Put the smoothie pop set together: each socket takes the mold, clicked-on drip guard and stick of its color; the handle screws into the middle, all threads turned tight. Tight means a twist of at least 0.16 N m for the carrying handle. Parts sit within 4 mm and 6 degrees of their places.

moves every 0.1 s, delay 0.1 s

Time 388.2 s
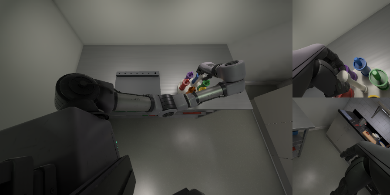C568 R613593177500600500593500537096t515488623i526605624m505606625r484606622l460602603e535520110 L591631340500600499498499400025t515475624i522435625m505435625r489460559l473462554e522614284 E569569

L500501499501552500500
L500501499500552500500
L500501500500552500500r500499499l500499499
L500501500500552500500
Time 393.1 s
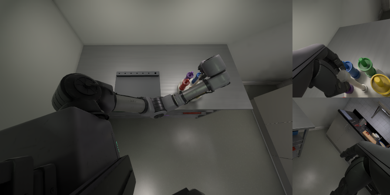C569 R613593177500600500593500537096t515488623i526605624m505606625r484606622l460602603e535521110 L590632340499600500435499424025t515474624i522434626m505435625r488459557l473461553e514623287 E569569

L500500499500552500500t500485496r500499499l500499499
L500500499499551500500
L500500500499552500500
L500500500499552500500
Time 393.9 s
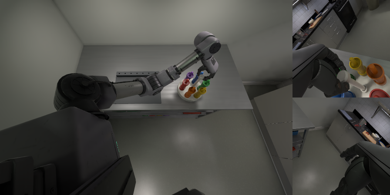C568 R613593177500600500593500537096t515488623i526605624m505606625r484606622l460602603e535521110 L590632340500600501422500563025t514475624i522435626m505435625r488458556l472460551e512613316 E569569

L500499500500517501500t499500500
L500500500500505501500t500501500i500499500m500499500
L500500500500494500500i500499500m500499500
L500500500500484500500t500502500i500497500m500497500
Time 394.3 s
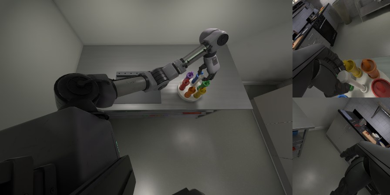C568 R613593177500600500593500537096t515488623i526605624m505606625r484606622l460602603e535521110 L590632340500600500443500582029t514477625i522433625m505434625r488458556l472460551e516606318 E569569

L500501500500469500500t500505500i501493500m500493500r500501502l500501502
L500501500500456500500t501505500m500493500r500501505l500501504
L500501500500450500500t501502500r500502506l500501504
L501500500500449500500r500502506l500501505
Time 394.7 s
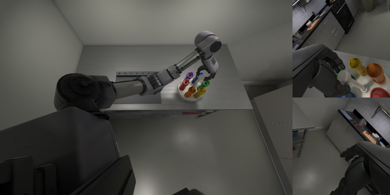C568 R613593177500600500593500537096t515488623i526605624m505606625r484606622l460602603e535520110 L590632340500600500410500543040t514482625i523426626m505427626r488459559l473461554e509619312 E569569

L500500500500448500500t500499500r500501505l500501504
L500500500500448500500l500501504
L500500500500449500500
L500500500501448501500r500500501
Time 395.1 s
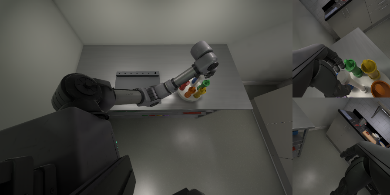C569 R613593177500600500593500537096t515488623i526605624m505606625r484606622l460602603e535520110 L591632340500600499405500468040t515481625i523426626m505426626r489460565l473462559e510625295 E569569

L500501500501448501500
L501500500501449501500
L500500500501448501500
L501500500501449501500t500498500i500502500m500502500
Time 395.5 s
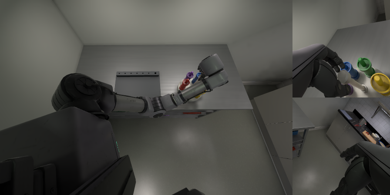C569 R613593177500600500593500537096t515488623i526605624m505606625r484606622l460602603e535520110 L590632340501600499455500411040t515481625i523426626m505426626r489460566l473462559e517620284 E569569

L501500499500449501500t500494500i499505500m500505500
L500500499500450501500i499505500m500505500
L499500500500459501500t500494500i499506500m500506500
L499499501500468501500t500495500i499506500m500506500
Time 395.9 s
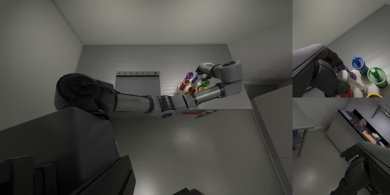C569 R613593177500600500593500537096t515488623i526605624m505606625r484606622l460602603e535521110 L590632340500600500528500404030t515476625i522431626m505431626r489460566l473462559e527607286 E569569

L500499501500482500500t501500500i499506500m500506500
Li500501500m500506500
Lt502492498i500503499m500502499
Lt502485497i500505498m500503498r500499498l500500498
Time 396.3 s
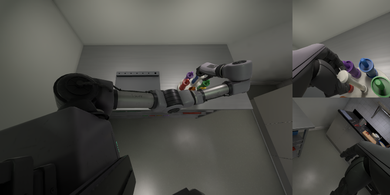C568 R613593177500600500593500537096t515488623i526605624m505606625r484606622l460602603e535521110 L590632340500600500548500413027t514477625i522434626m505436626r489460566l473462559e529603288 E569569

Lt502480495i499508498m500505497r500500497
Lt502482496m500507497l500500497
L500500500500504500500r500500497
L500500500500511501500t501484496r500500497l500500498
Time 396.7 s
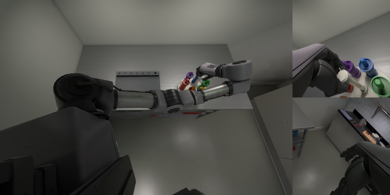C569 R613592177500600500593500537096t515488623i526605624m505606625r484606622l460602603e535521110 L590632340500600500546500411025t514474625i522434626m505435625r489460563l473462556e529603288 E569569

L501500500500523500500l500500498
L501500500500538500500r500500497l500500498
L500500500500547500500
L500500500500551500500r500499497l500499498
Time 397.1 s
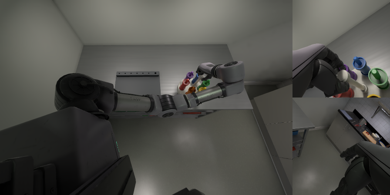C569 R613593177500600500593500537096t515488623i526605624m505606625r484606622l460602603e535520110 L590632340500600499507500400025t514474625i522434626m505435626r489460559l473462554e524611285 E569569

L500500500500551500500
L500500500501552500500
L500500500500551500500r500499499l500499498
L500500500500551500500
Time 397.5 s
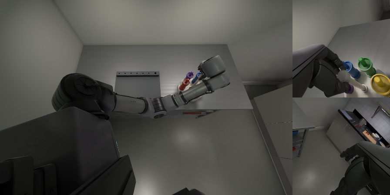C569 R613593177500600500593500537096t515488623i526605624m505606625r484606622l460602603e535521110 L590632340499600500428500430025t514474625i522434626m505435626r488459557l473461552e513624288 E569569

L500500500500552500500
L500500500499552500500r500499499l500499499
L500500500499551500500
L500500500499551500500
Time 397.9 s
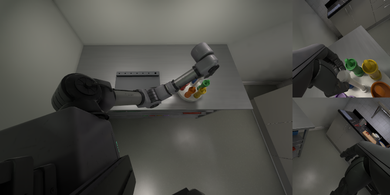C568 R613593177500600500593500537096t515488623i526605624m505606625r484606622l460602603e535521110 L590632340500600501400500501025t514474625i522434626m505435625r488457556l472460551e508624304 E569569

L500500500499551500500
L500500500499551500500
L500500500499548500500t501491498i500504499m500504499
L500500500499538501500t500499500i500501500m500501500
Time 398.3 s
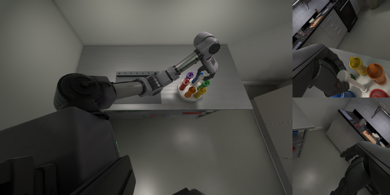C568 R613593177500600500593500537096t515488623i526605624m505606625r484606622l460602603e535521110 L590632340501600501427500568025t514475625i522434626m505435625r488457556l472460550e512612317 E569569

L500499500499524501500t499500500i500499500m500499500
L500500500499512501500t499500500i500499500m500499500
L499500500500500500500t500500499i500499500m500498500
L500500500500489500500i500499500m500498500
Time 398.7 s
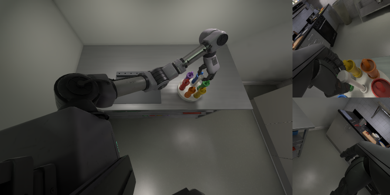C568 R613593177500600500593500537096t515488623i526605624m505606625r484606622l460602603e535521110 L590632340501600500443500582029t514477625i522433626m505434626r488457556l472460550e516606318 E569569

L500501500500477500500t500504500i500496500m500495500
L500501500500462500500t500506500i501493500m500493500r500502504l500502504
L500501500500452501500t501505500r500501505l500501504
L500500500500449500500t501501500r500501505l500501504
